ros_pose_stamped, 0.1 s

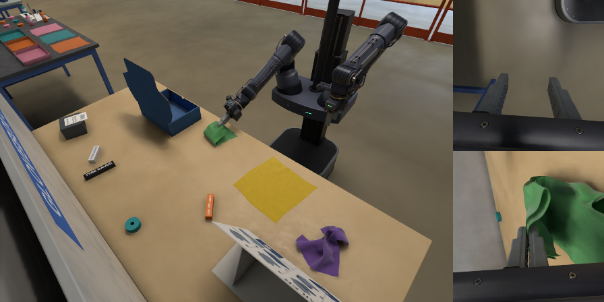R 689 -184 870, 90 -15 -41, -40 6 -91, 2. L 416 261 923, 0 0 -100, -99 10 0, 50. Base. Camera 1416 524 1675, -52 -49 -70, -64 77 -6
right_pose: {position: {x: 0.6888, y: -0.1844, z: 0.8696}, orientation: {x: -0.543, y: 0.640, z: -0.415, w: 0.350}}
right_gripper: {position: 0.0022}
left_pose: {position: {x: 0.4159, y: 0.2613, z: 0.9226}, orientation: {x: -0.670, y: 0.742, z: 0.001, w: 0.001}}
left_gripper: {position: 0.0496}
base: {forward: 0.0000, left: 0.0000, turn_left: 0.000}

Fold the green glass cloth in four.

right_pose: {position: {x: 0.6781, y: -0.1817, z: 0.8585}, orientation: {x: -0.536, y: 0.635, z: -0.427, w: 0.356}}
right_gripper: {position: 0.0000}
left_pose: {position: {x: 0.4159, y: 0.2612, z: 0.9226}, orientation: {x: -0.670, y: 0.742, z: 0.000, w: 0.002}}
